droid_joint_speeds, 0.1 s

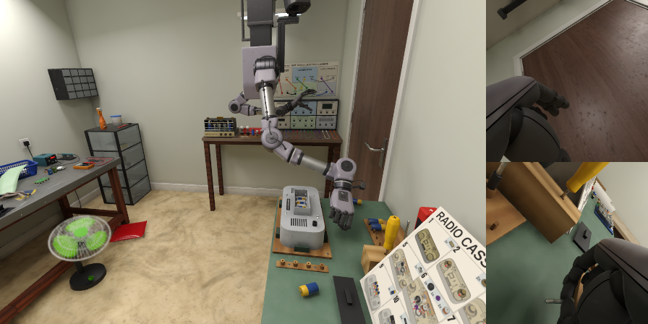R joints 2 32 66 -12 -77 87, 337 -653 39, -19 -10 -98, 0 -99 11, 0, tips 16 38 108, 21 51 109, 5 45 65, -12 42 58, -28 39 53. L joints -52 10 140 10 30 0, 311 269 381, 98 -14 -16, -17 -4 -98, 96, tips 15 12 123, 26 -105 124, 5 -106 125, -16 -106 122, -40 -102 103. Torso joints 587. Base. Camera 132 -1438 590, -17 92 -35, 99 16 -4

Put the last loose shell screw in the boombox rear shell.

[-0.07, -0.23, 0.32, -0.61, -0.55, -0.43, 1.00, 0.000, 0.000, 0.000, 0.000, 0.000, 0.000, 0.000, 0.000, 0.000, 0.000, 0.000, 0.000, 0.000, 0.000, 0.000, 0.00, 0.02, 0.01, 0.04, 0.00, -0.03, 0.00, 0.000, 0.000, 0.000, 0.000, 0.000, 0.000, 0.000, 0.000, 0.000, 0.000, 0.000, 0.000, 0.000, 0.000, 0.000, 0.000, 0.000, 0.000, 0.00]
